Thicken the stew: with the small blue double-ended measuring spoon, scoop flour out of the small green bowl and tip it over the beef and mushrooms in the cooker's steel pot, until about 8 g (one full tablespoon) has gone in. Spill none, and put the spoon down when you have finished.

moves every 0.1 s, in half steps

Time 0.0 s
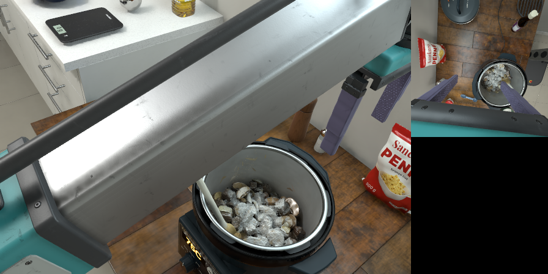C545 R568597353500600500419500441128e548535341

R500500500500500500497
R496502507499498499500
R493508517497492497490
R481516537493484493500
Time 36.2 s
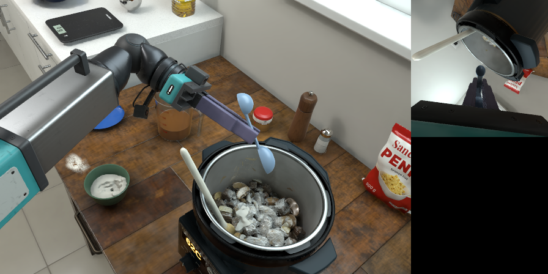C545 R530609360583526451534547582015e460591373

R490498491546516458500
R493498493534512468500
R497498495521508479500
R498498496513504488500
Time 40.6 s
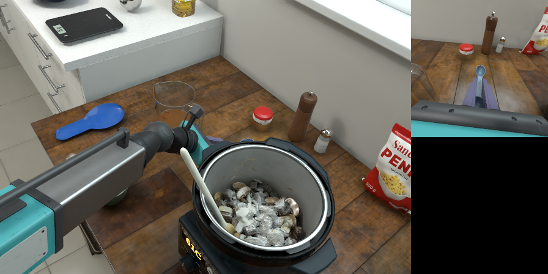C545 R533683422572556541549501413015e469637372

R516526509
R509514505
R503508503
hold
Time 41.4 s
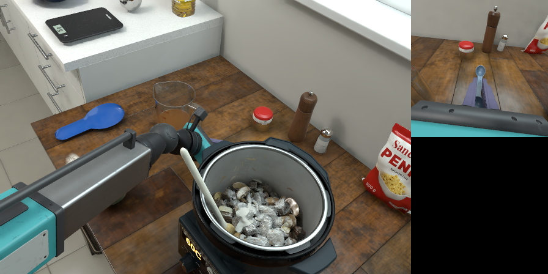C545 R535686423572556541549500413019e472640374

hold
hold
hold
hold
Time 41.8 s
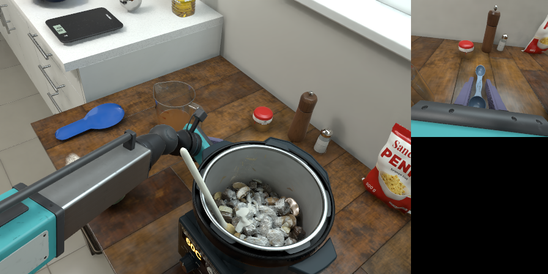C545 R535687423572556541549500413036e472640374

R497494500
R491488495500500500509
R481476488
R469462483500500500516
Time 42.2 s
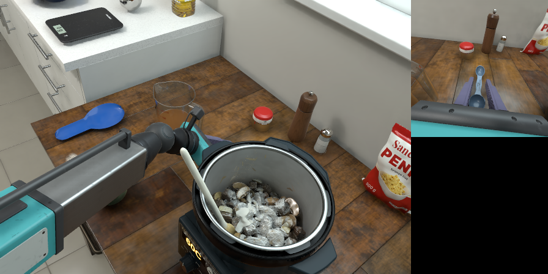C545 R532683421572556541549500413037e470638372

R459446477
R452436473500500500512
R450432472
R452434473
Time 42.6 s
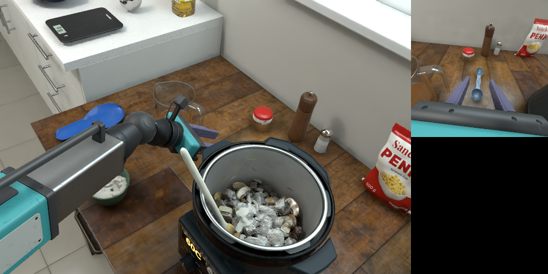C545 R522669415572556541549500413058e461627366

R461446478
R474464485
R487480494
hold
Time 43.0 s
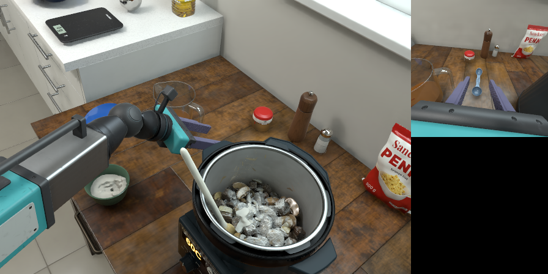C545 R517662412572556541549500413058e455619362

hold
R500500500
hold
hold
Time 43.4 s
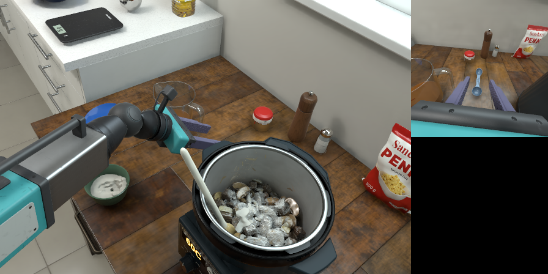C545 R517662412572556541549500413058e455619362

hold
hold
hold
hold
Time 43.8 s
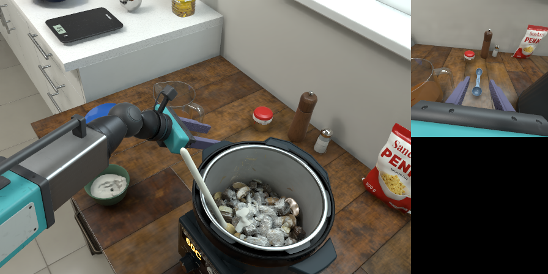C545 R517662412572556541549500413058e455619362

done
